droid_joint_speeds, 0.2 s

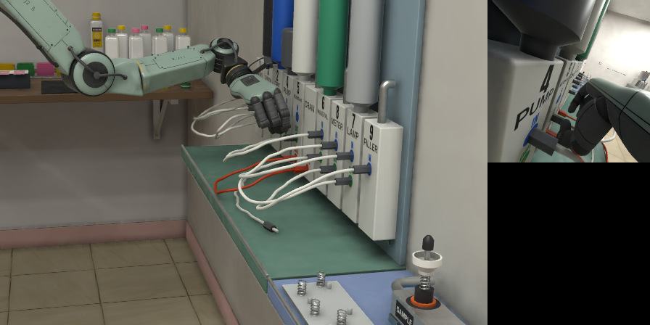R joints -14 33 66 -60 -92 101, 751 -42 127, 32 -33 -89, -1 -94 34, 9, tips 27 36 129, 24 76 130, 8 53 90, -13 49 80. Torso joints 690. Camera 159 -1747 552, 27 93 -26, 96 -28 2

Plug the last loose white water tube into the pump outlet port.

[0.02, -0.48, 0.95, 0.17, 0.21, -0.63, 0.93, -0.015, 0.001, -0.002, 0.000, 0.000, 0.000, 0.000, 0.000, 0.000, 0.000, 0.000, 0.000, 0.000]
